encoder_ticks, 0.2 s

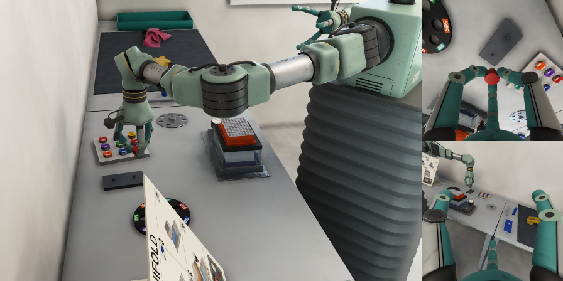R joints 8 38 21 128 -93 84 -131, 397 -208 290, 38 92 -7, 87 -38 -30, 142, tips 0 -82 147, 71 41 147, -71 41 147. L joints 71 74 -73 81 116 -104 -107, 456 562 96, 3 2 -100, 83 56 3, 22, tips 0 18 146, 17 -10 146, -17 -10 146. Torso joints 419. Base. Camera -301 1186 683, 54 -68 -50, -77 -64 2
2142,2477,2291,3505,985,3006,562,142,0,-82,147,71,41,147,-71,41,147,2853,2885,1216,2969,3370,866,835,22,0,18,146,17,-10,146,-17,-10,146,419,0,0,2048

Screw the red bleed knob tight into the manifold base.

2142,2477,2291,3504,984,3006,561,142,0,-82,147,71,41,147,-71,41,147,2877,2927,1210,3180,3329,872,925,7,0,4,139,-2,1,135,1,1,135,419,0,0,2048
